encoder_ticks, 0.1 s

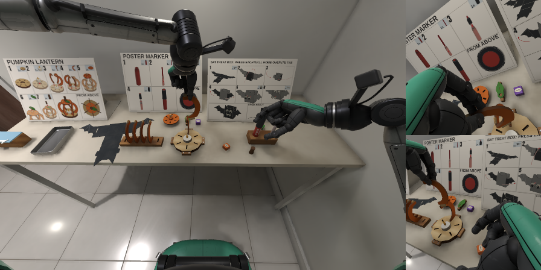R joints 10 41 13 129 83 -76 36, 422 -173 218, -12 75 -65, 99 17 1, 34, tips 15 13 124, 15 81 125, 7 43 74, -10 40 66, -22 39 59. L joints 127 23 -113 96 77 -76 92, 568 49 232, 2 1 -100, -95 -30 -2, 0, tips 16 -38 123, 25 -52 124, 9 -52 125, -10 -41 58, -20 -38 54. Torso joints 237. Base. Head 0 40. Camera 142 0 488, 68 0 -73, 0 -100 0
2164,2519,2199,3515,2994,1181,2458,34,15,13,124,15,81,125,7,43,74,-10,40,66,-22,39,59,3493,2310,760,3140,2926,1188,3089,0,16,-38,123,25,-52,124,9,-52,125,-10,-41,58,-20,-38,54,237,0,0,2048,2048,2500

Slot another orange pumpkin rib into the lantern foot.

2165,2519,2200,3516,2995,1180,2460,34,15,13,124,15,81,125,7,43,74,-10,40,66,-21,39,59,3473,2231,739,3089,2931,1132,3230,0,18,-65,111,21,-40,119,5,-38,117,-10,-41,58,-20,-38,54,237,0,0,2048,2049,2499
